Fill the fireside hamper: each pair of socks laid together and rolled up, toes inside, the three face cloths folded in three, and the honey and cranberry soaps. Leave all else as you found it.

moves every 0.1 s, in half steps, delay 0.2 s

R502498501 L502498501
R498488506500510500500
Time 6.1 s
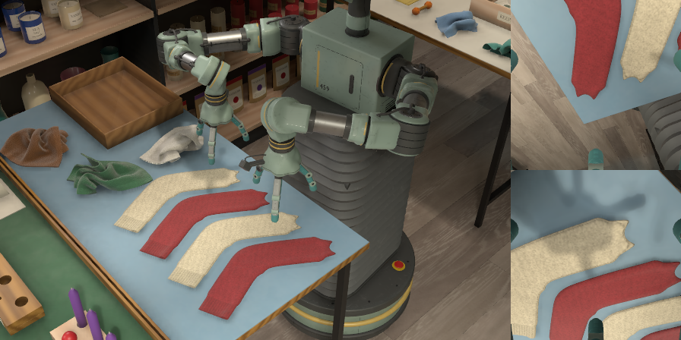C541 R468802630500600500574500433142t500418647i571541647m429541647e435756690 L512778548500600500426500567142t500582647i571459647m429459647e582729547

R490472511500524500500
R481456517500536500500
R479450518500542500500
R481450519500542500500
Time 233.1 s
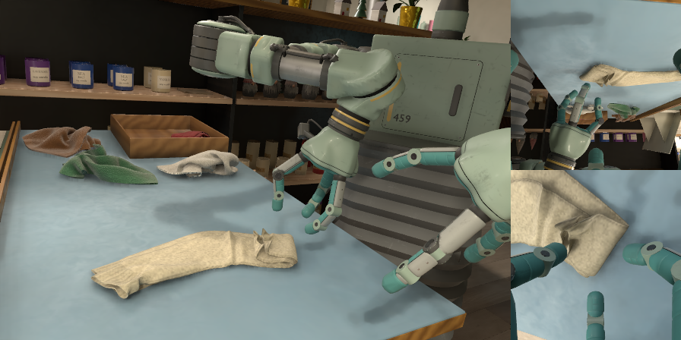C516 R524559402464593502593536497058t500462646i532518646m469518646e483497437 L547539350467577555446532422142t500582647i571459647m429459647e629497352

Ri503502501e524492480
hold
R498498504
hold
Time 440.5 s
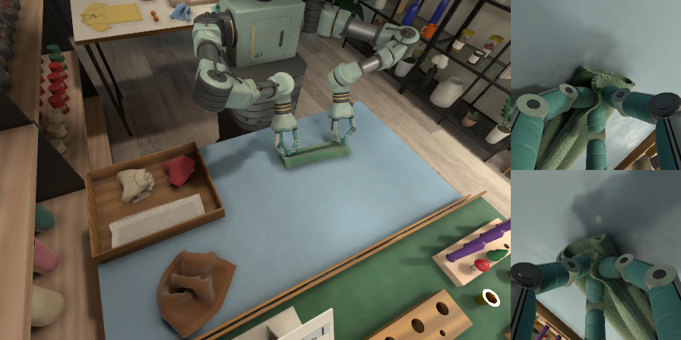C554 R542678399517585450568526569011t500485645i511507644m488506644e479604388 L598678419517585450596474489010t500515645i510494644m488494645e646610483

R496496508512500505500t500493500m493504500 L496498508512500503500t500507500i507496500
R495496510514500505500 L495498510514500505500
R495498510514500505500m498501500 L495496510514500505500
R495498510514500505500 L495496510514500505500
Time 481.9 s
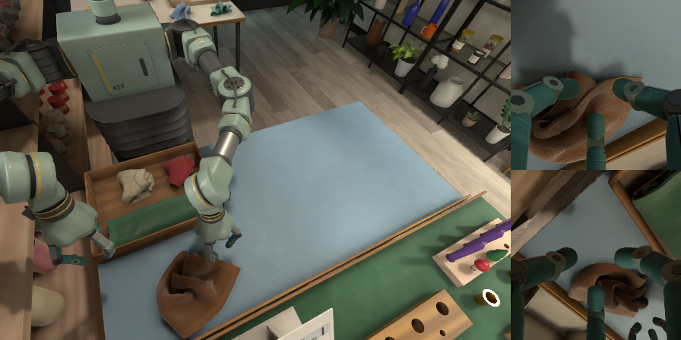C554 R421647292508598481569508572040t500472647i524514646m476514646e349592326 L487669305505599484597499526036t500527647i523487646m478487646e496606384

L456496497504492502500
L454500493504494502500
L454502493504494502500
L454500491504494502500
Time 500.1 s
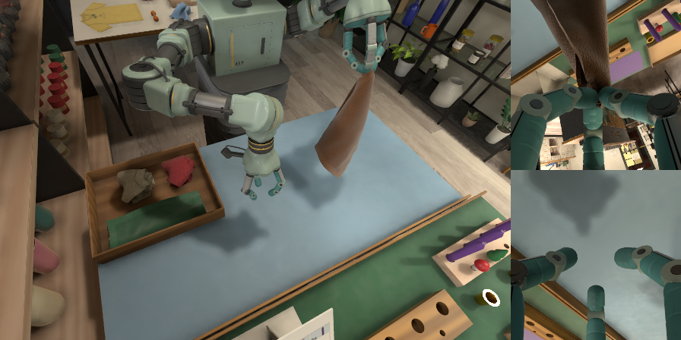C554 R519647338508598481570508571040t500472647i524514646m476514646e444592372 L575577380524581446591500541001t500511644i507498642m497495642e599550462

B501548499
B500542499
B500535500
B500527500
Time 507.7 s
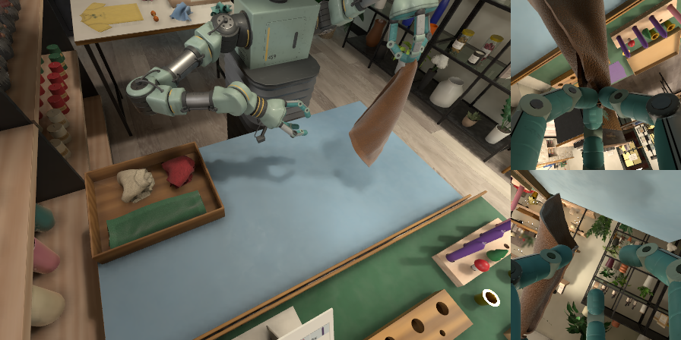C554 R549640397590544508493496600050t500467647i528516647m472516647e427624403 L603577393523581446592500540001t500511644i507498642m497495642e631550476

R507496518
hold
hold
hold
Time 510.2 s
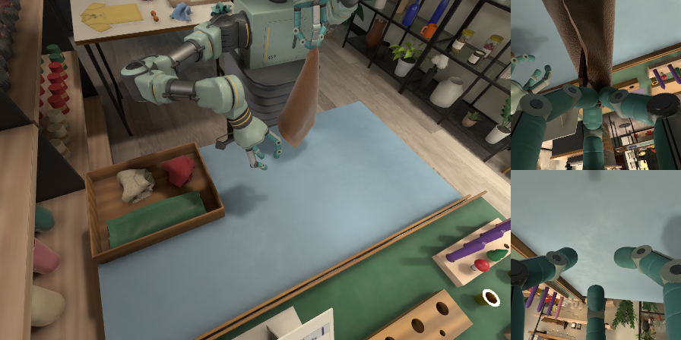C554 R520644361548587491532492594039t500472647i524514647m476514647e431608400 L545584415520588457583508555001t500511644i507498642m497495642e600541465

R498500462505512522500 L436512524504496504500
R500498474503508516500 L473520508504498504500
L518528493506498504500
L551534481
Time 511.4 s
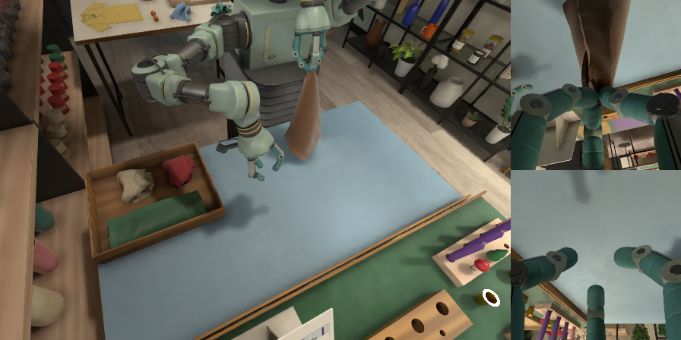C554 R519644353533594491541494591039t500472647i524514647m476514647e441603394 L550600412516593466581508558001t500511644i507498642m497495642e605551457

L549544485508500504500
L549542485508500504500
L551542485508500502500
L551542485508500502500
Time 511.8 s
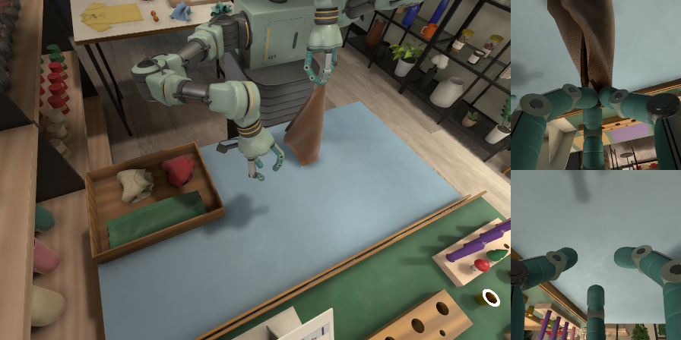C554 R519644353533594491541494591039t500472647i524514647m476514647e441603394 L559609408513595471581507559001t500512644i507498642m497495642e614558455

L549542485508500504500
L549542485508500504500
L549542485508500504500
L551542485508500502500
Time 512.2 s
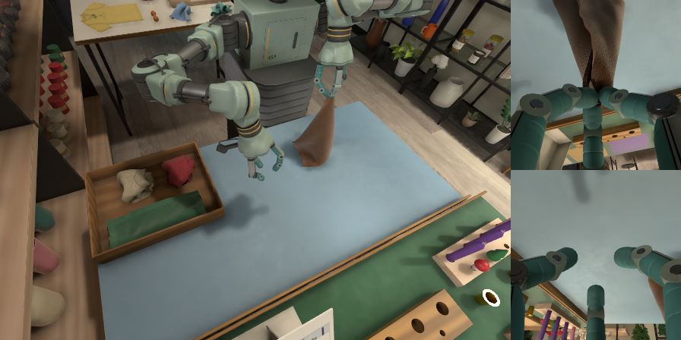C554 R519644353533594491541494591039t500472647i524514647m476514647e441603394 L568617405511596476580506559001t500512644i507498642m497495642e621565455

L547540487508500502500
L533528492t500488494
hold
hold
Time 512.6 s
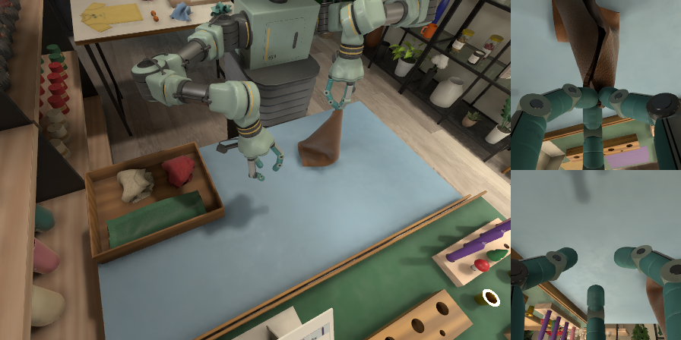C554 R519644353533594491541494591039t500472647i524514647m476514647e441603394 L576625402509598481580504559001t500512644i507498642m497495642e627571455

hold
hold
Li486506492
hold
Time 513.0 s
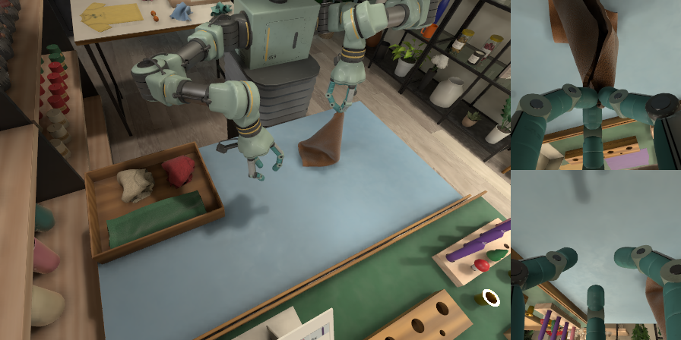C554 R519644353533594491541494591039t500472647i524514647m476514647e441603394 L577626402509598481581504559001t500511645i507498642m497494642e628573455

hold
R508506533502502500500 L502496502508498504500
R516516563506502500500 L502496500518498509500
R521524585508504500500 L502496498523500511500
R521526587510504501500 L502498498525500513500
R521526587510504501500 L502498498523500511500
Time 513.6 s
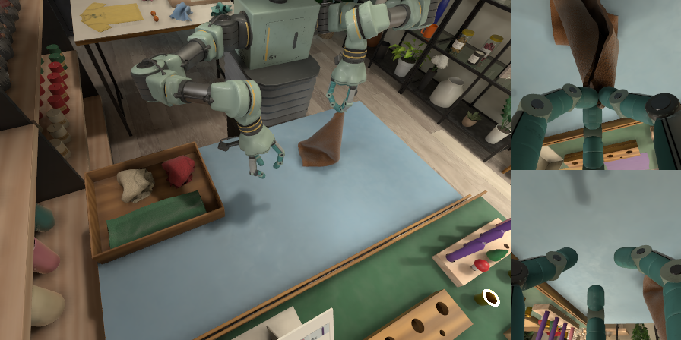C554 R520646357533594492542493590039t500472647i524514647m476514647e440604395 L577626402507599485580503560001t500511645i507498643m497494642e628573455

R521524587510502501500e502510498 L504498498523500511500e487506489
R523524587510502503500 L504496498523500511500
R521524587510502503500 L504496500523500511500
R523526587510502501500 L502496500523500511500
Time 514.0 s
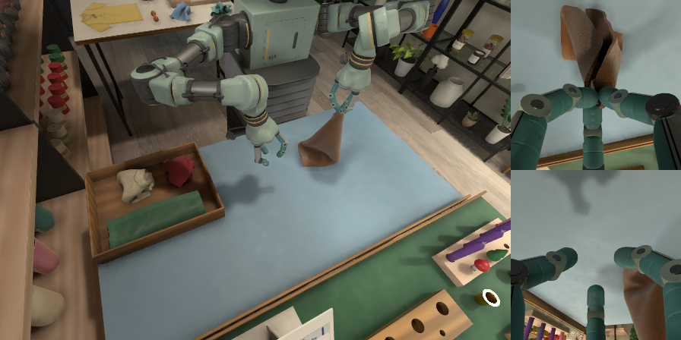C554 R524651373532595497544488589039t500472647i524514647m476514647e439607395 L577626401500600501580500560001t500511645i507498643m497494642e626574452

R521526587508502500500 L502498498523500511500
R523524587508502500500 L502498498523500511500
R521522583508504502500 L502498498521500511500
R515514557508502500500 L502498502516500507500
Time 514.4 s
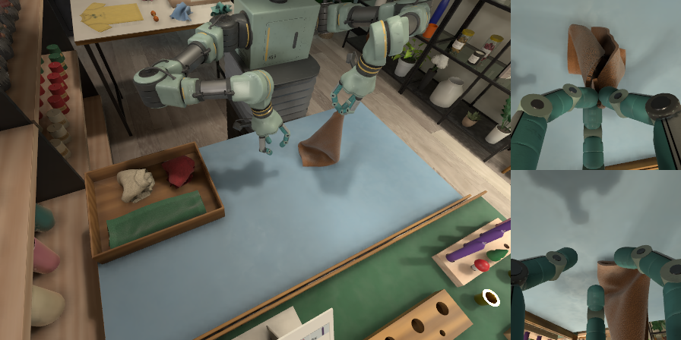C554 R528656388531595502546483587039t500472647i524514647m476514647e440609394 L578625401492598516580497560001t500511645i507498643m497495642e622574450

R506506528
hold
R500498504500500500500
hold
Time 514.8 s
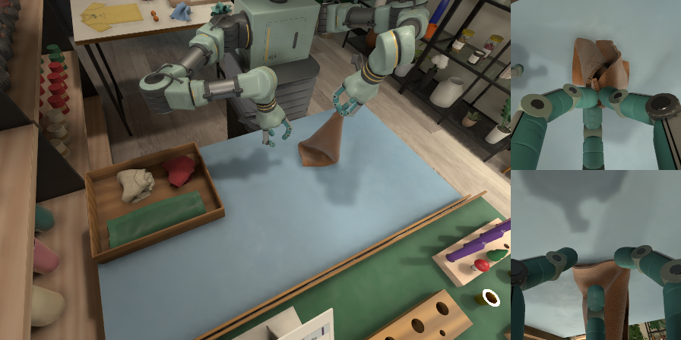C554 R531660399531595505547480586039t500472647i524514647m476514647e443612393 L578625401487596527580494559001t500511645i507498643m497495642e618575447

L502498502
hold
hold
R500496502
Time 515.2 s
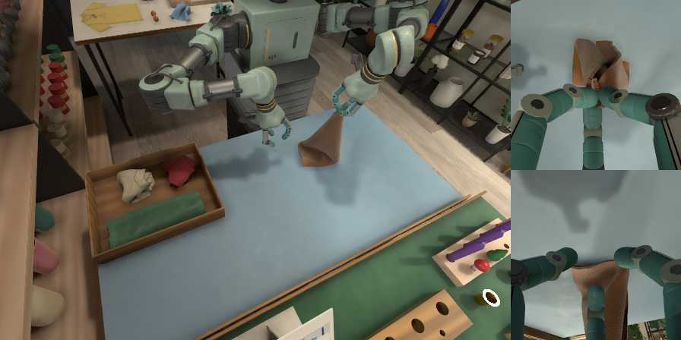C554 R530660399531595505547480586039t500472647i524514647m476514647e443612393 L578625401488596527580494559001t500511645i507498643m497495642e618575447

hold
hold
L502500504
hold
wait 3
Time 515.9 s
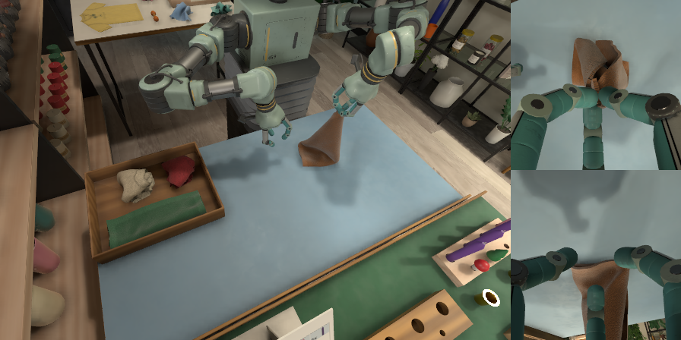C554 R530659399531595505547480586039t500472647i524514647m476514647e443612393 L578626401488596527580494559001t500511645i507498643m497495642e618575447

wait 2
R521498523488490501500t500493500i506504500m494504500
R540498542476482503500
R557498559468474504500i505503500
R559498561466474504500
R557498561466474502500
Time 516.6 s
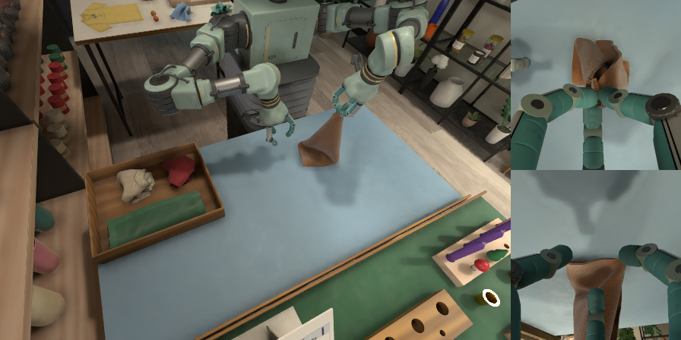C554 R534660403530595499541488590051t500466647i529517647m471517647e447611391 L578626401488596527580494559001t500511645i507498643m497495642e618575447

R555500559468474502500t500499500i501501500m498501500
R551504549470476506500
R550510539473478510500t500499500
R550514529475480513500
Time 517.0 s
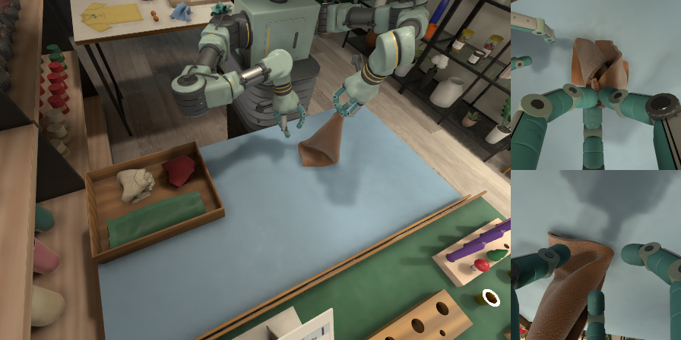C554 R545660413529594484526509596054t500465647i530518647m469518647e466607386 L578626401488596527580494559001t500511645i507498643m497495642e618575447

R551516527477482513500e606472504
R549516525477482511500
R547518525477482511500
R537530510484488507500
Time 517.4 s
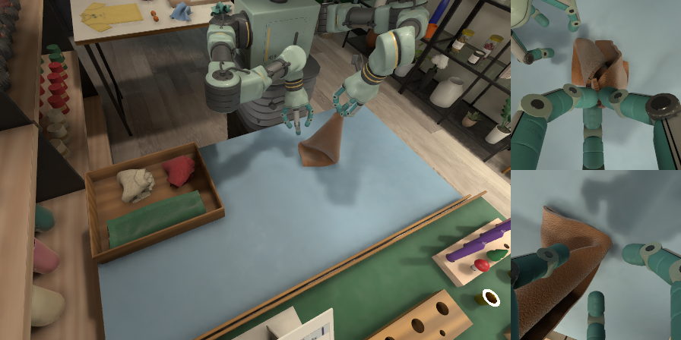C554 R554663418525593473512525596056t500464647i531518647m469518647e487602386 L578626401488596527580494559001t500511645i507498643m497495642e618575447

R528542496492494504500
R521550483
R519552479
R519552479
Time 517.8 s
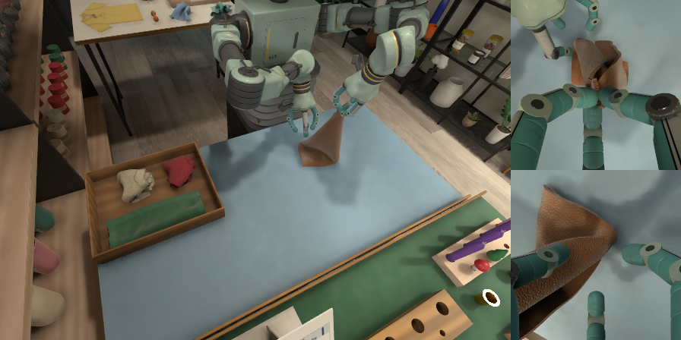C554 R560669419523591466504534594056t500464647i531518647m469518647e501601388 L578626401488596526580494559001t500511645i507498643m497495642e618575447

R519550481
R513534489
hold
hold
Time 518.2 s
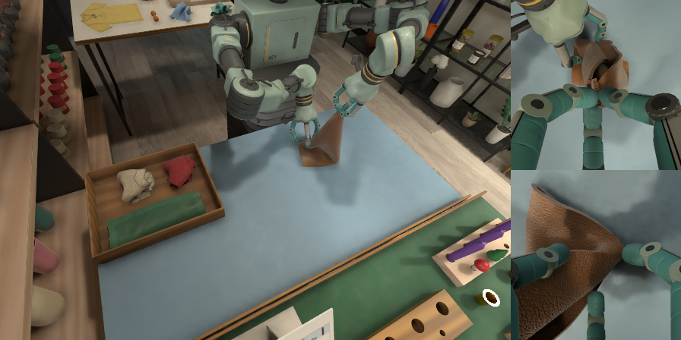C554 R564679415523591466504534594056t500464647i531518647m469518647e502609388 L578626401488596526580494559001t500511645i507498643m497495642e618575447

hold
Rt500502500i498499500m502498500
R498498504t500505499i495497499m506496499
Rt500511497i487492496m514492496
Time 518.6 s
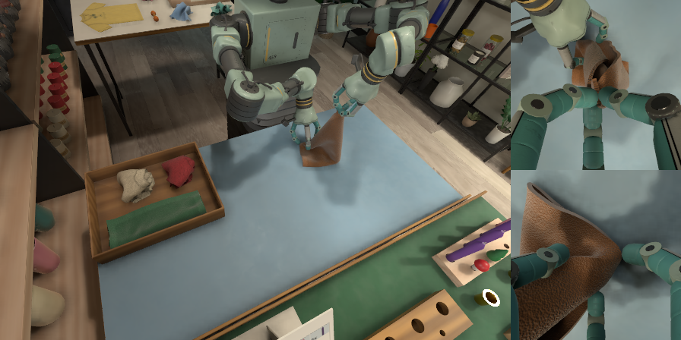C554 R564680415523591466504534594056t500464647i531518647m469518647e502611388 L578626401488596526580494559001t500511645i507498643m497495642e618575447

R496498506t500517494i479488491m521488491
Rt500516494i480488491m519489491
R496496506t500512496i486492494m514492494
R496496506t500508499i492495498
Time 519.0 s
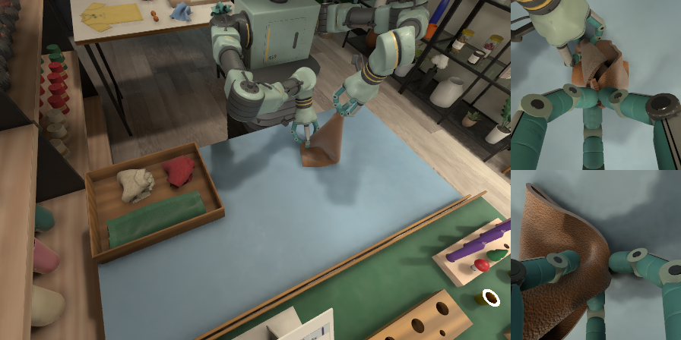C554 R564680415523591466505534594022t500478643i515509641m485509642e502611388 L578626401488596526580494559001t500511645i507498643m497495642e618575447

Rt500507499m506497499
R498498504t500507498i494496498m507497498
Rt500505499i496497500m505498500
Rt500508498i494496498m508497498
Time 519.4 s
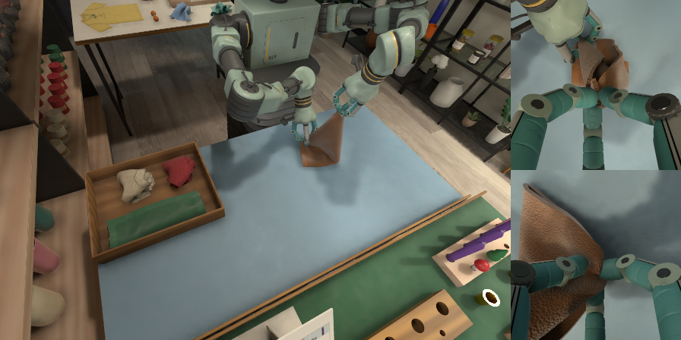C554 R564680416523591466504534594010t500483643i509506640m489505640e502611388 L578626401488596526580494559001t500511645i507498643m497495642e618575447

Rm507497497
Rt500511495i490494495m511495494
Rt500512495i489493495m512494494
hold
Ri489493494
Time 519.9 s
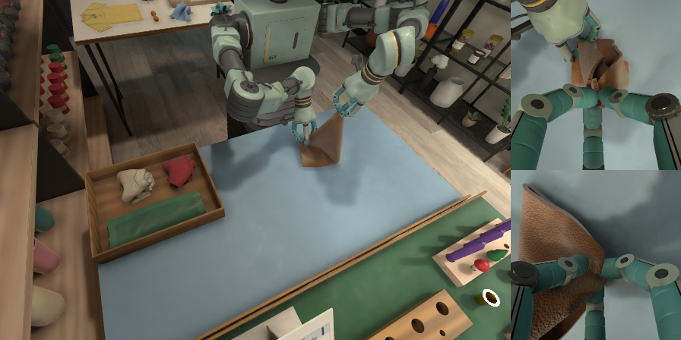C554 R563680416523591466505534594009t500484644i509506642m490505642e502611388 L578626401488596526580494559001t500511645i507498643m497495642e618575447

Rt500513494i488493493m513494493
Rm514494493
hold
Rt500513493i488492493m514494492
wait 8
R494474492500490504500 L508480502492498498500
R491452481498482508500 L518462503486496493500
R488432471497476510500 L524446503480494491500
R486432473497474512500 L524446505481494489500
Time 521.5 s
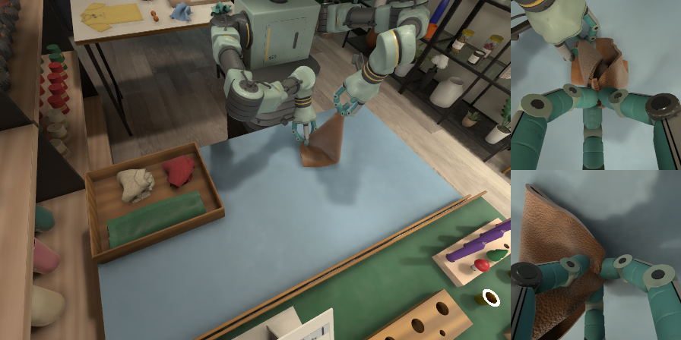C554 R563678415523592467501534594007t500485645i508505643m490504643e501610388 L579624400488596524580495560001t500511645i507498643m497495642e619575448

R486432471497474512500 L524446503481496489500
R488432471497474512500m515494492 L526448501481496489500
R488434465497476510500t500514493e458442504 L526456501480496491500
R488434463497474510500 L528464504480494491500
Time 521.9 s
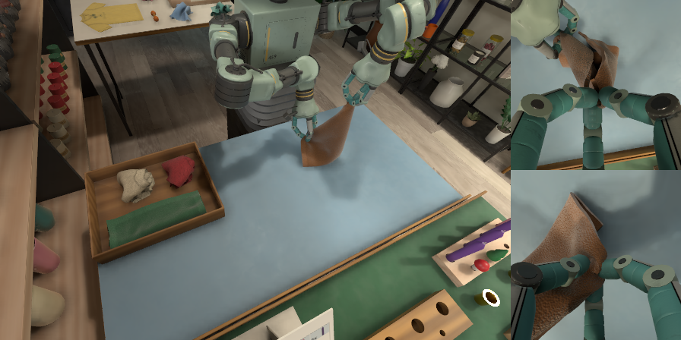C554 R560666409522593469484535592007t500485645i508505643m490503643e494599387 L584615400494599512578497563001t500511645i507498643m497495642e622568453

R488436459495474510500i488492492 L530470506480494491500
R490436459495474510500 L530470504480496491500
R490436459495476510500 L528470504482496491500
R490434459495474510500 L530470504482496491500
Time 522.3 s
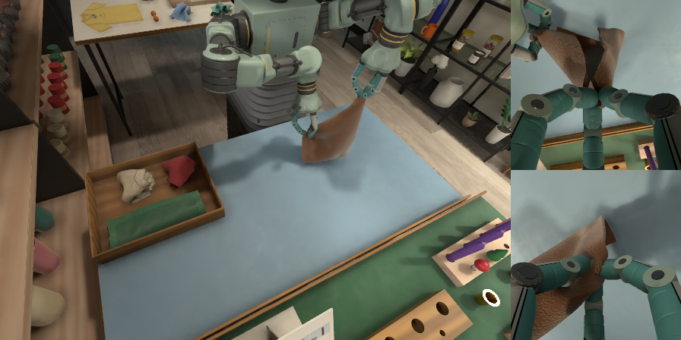C554 R558654402521593470467535587007t500486645i507506643m490503643e486589388 L589609400500600500575501566001t500511645i507498643m497495642e625563458

R490436459495474510500 L530470506482496491500
R490436459497474510500 L530470504480496493500
R496434462498476508500i488491492 L528474504482498493500
R504432464496478506500 L530476502486498495500
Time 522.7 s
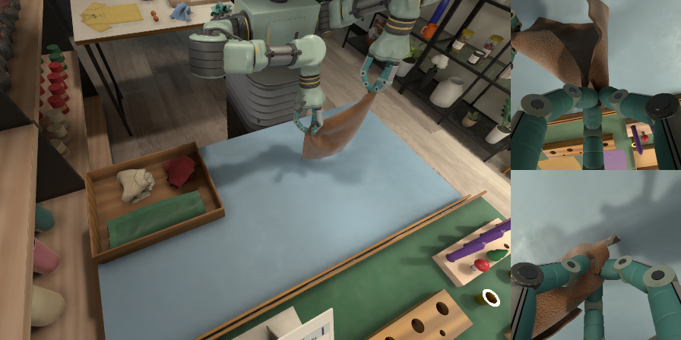C554 R557643394520594471451535580007t500486645i507506643m490503643e479581390 L595604400505599488574504567001t500511645i507498643m497495642e629560464

R510432465494478506500 L530478500490500495500
R512432465494480506500 L530478500490500495500
R512432465496480508500 L530478500490500493500
R512432467496480506500 L530480500490500493500
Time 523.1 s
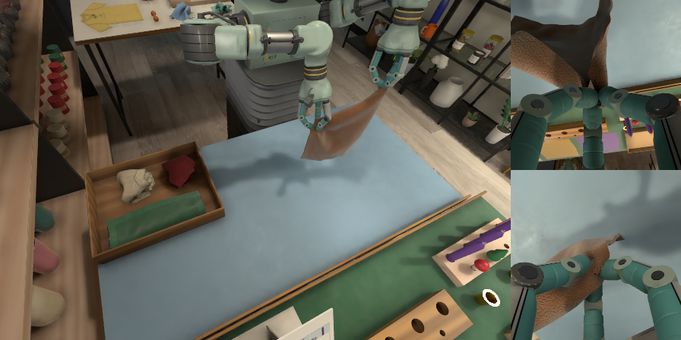C554 R557631387520594472439534571007t500486645i507506643m489503643e476574392 L600600399508598480573507567001t500511645i507498643m497494642e633559468

R510432467496478506500 L530480500490500495500
R510432467494478506500 L530480500490500495500
R510430465494478506500 L530478500488500495500
R510436469496480506500 L528480502490500495500
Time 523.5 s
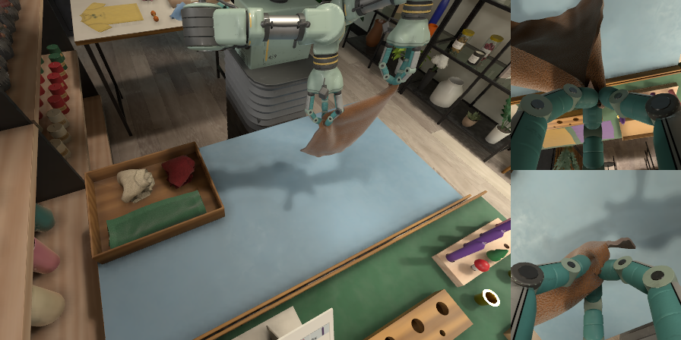C554 R559619381520594472429533562007t500486645i507506643m489503643e477568395 L606596399512596474574509567001t500511645i507498643m497494642e635558471

R507454478 L518486503
R502478492498494502500 L508492502496500498500
hold
hold
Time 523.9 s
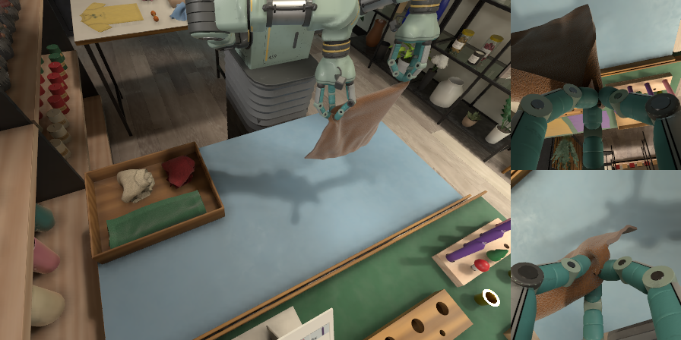C554 R561609375519594472422532553007t500486645i506506643m489502643e480562398 L611594398514594469574511566001t500511645i507498643m497494642e637557475

hold
hold
R500498502
L498496502
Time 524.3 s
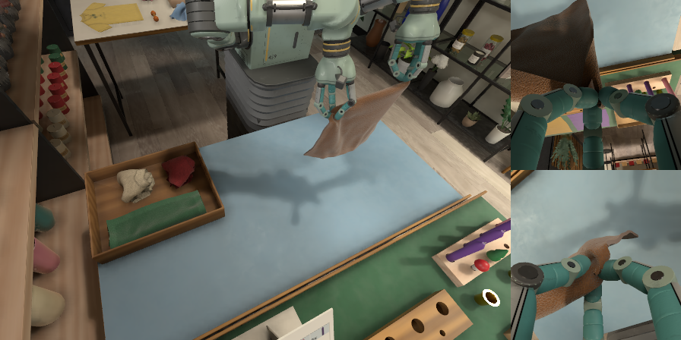C554 R561609375520594472421532553007t500486645i506506643m489502643e480562398 L611593398514594469574511566001t500511645i507498643m497494642e637557475

hold
hold
L498498502
hold
